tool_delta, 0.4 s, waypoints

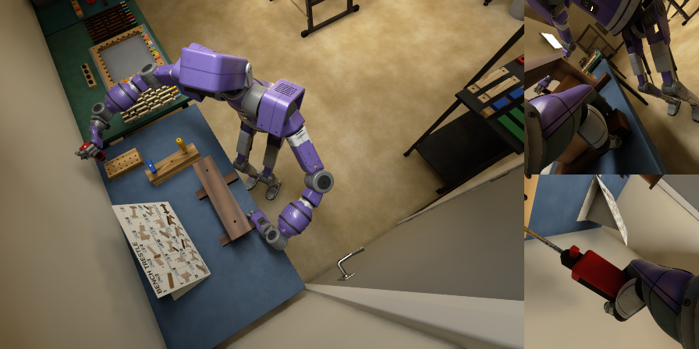R -872 1060 526, -71 1 -71, 71 -3 -71, 2, tips 15 36 122, 21 59 123, 4 48 122, -12 51 121. L -102 1289 266, -28 96 6, 48 20 -85, 38, tips 14 -21 124, 20 -73 126, 3 -74 126, -14 -75 122. Base. Camera 2111, -6 93 36, 100 6 0

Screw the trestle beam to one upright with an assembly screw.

R503501500498500499498t501507498i500493498m500498499r500500500 L500500500501501499485t506450476i500533488m501520492r501507499 B499500500
